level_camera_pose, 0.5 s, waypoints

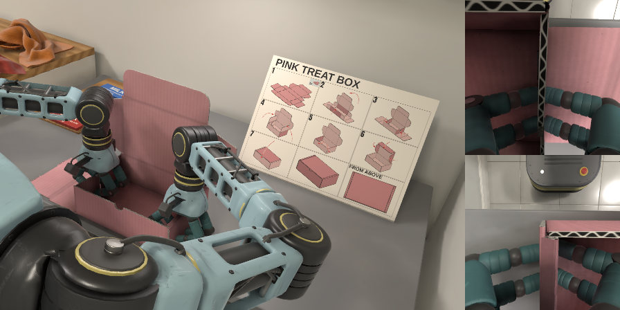R -36 630 630, -6 98 -20, -90 3 43, 8, tips 19 -6 104, 19 18 111, -19 19 112, -19 -6 104. L -231 629 766, 0 100 0, -90 -1 44, 0, tips 18 5 108, 19 -9 108, -19 -8 108, -19 7 108. Base. Camera 633, 6 54 84, 99 -11 0
R491657407494598480410503543008t500500500i500500500m500500500r500500500 L442657442500600500410499544000t500500500i500500500m500500500r500500500 B500500500

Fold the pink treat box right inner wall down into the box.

R491660407494598480410503543000t500509496i500485487m500484487r500515490 L442659441500600501410500543000t500496498i500506498m500505497r500496498
